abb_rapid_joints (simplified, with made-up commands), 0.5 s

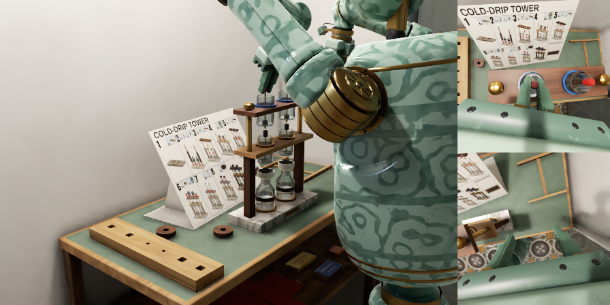R joints 130 76 -96 105 145 -129 76, 442 -424 378, 18 0 -98, -1 -100 0, 71. L joints 143 4 -107 102 122 -74 102, 455 -70 382, 49 -14 -86, -27 -96 1, 11. Torso joints 301. Base. Camera -297 960 564, 63 -73 -27, -76 -65 -2
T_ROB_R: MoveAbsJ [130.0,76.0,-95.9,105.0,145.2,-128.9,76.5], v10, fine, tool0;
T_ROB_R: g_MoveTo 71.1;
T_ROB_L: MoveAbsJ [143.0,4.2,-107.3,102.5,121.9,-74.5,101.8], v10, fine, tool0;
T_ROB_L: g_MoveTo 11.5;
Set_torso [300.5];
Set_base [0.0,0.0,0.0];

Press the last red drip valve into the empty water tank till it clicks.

T_ROB_R: MoveAbsJ [130.1,76.0,-95.9,104.9,145.3,-129.0,76.5], v10, fine, tool0;
T_ROB_L: MoveAbsJ [143.1,4.2,-106.7,101.2,124.3,-75.8,100.5], v20, fine, tool0;
T_ROB_L: g_MoveTo 0.5;
Set_base [0.0,0.1,0.0];
